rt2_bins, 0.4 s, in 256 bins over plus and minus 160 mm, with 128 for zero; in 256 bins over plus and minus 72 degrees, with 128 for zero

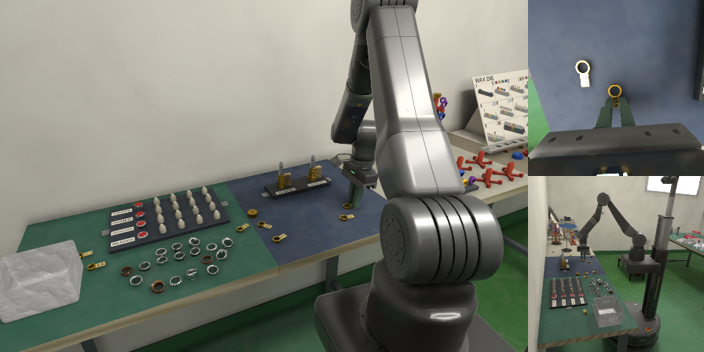R 521 -163 814, -1 8 -100, 100 10 0, 13. Base. Camera -218 316 1358, 86 -22 -47, -27 -96 -3

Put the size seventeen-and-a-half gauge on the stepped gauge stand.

0 128 127 131 128 128 128 254 128 128 128
